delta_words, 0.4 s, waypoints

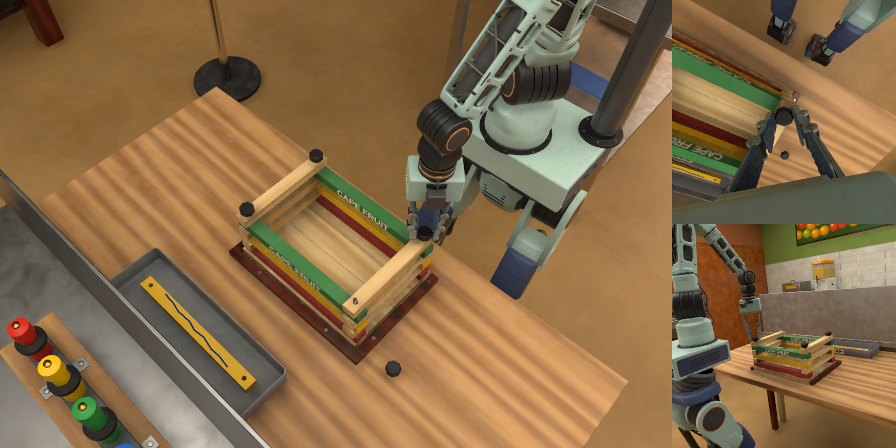R 165 972 681, 0 100 -1, 100 0 -3, 30. Base. Camera 1154, -1 81 58, 100 1 0

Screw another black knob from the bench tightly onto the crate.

R right 0 tipaway 0 open 11 B500500500
